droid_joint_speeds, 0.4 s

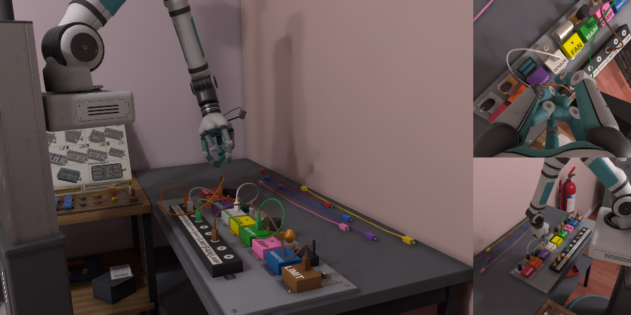R joints -11 37 124 -46 35 -109, 459 -27 177, -3 -43 -90, -95 30 -11, 20, tips 0 11 131, 20 -7 146, -14 -19 85, -12 16 147, 14 8 111. Torso joints 866. Base. Camera -225 -1129 445, 54 82 -19, 83 -56 -4

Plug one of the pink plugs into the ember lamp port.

[0.28, 0.16, -0.34, 0.03, 0.14, 0.81, 0.85, 0.000, 0.000, -0.003, 0.000, 0.000, 0.000, 0.000, 0.000, 0.000, 0.000, 0.000, 0.000, 0.000, 0.000, 0.000, 0.000, 0.000, 0.000, 0.000]
